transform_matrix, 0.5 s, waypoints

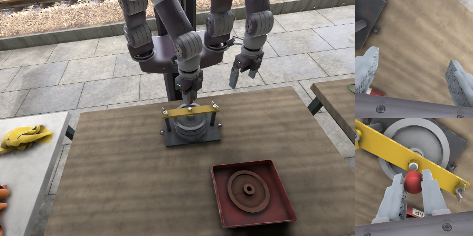R 407 4 219, 0 0 -100, -65 76 0, 25. L 335 233 218, 0 0 -100, -43 90 0, 94. Base. Camera 855 -45 716, -59 -1 -81, 9 99 -8
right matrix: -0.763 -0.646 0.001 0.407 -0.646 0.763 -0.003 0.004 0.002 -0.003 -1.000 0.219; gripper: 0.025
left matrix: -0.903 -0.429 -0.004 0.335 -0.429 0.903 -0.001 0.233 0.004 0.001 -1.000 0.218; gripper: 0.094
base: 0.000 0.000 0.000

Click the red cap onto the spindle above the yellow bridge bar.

right matrix: -0.763 -0.646 0.000 0.408 -0.646 0.763 -0.003 0.005 0.002 -0.002 -1.000 0.196; gripper: 0.000
left matrix: -0.903 -0.429 -0.004 0.335 -0.429 0.903 0.000 0.233 0.004 0.001 -1.000 0.218
